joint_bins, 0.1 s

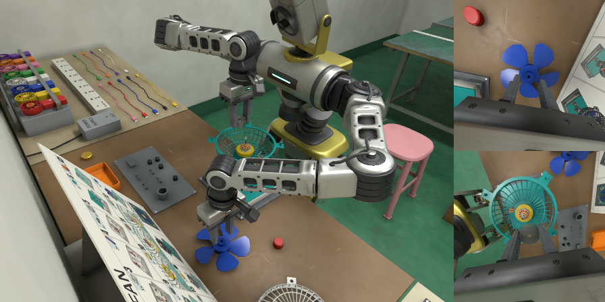R joints 109 11 -79 110 -68 97 12, 287 23 245, 0 -1 -100, 100 1 0, 37. L joints 92 41 -102 95 -89 80 -35, 471 187 57, 0 0 -100, 100 1 0, 38. Torso joints 341. Base. Camera 780 585 718, -49 -61 -62, -79 61 2

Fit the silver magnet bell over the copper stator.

125 124 124 130 123 124 132 62 128 128 128 128 128 128 128 87 128 128 128 128
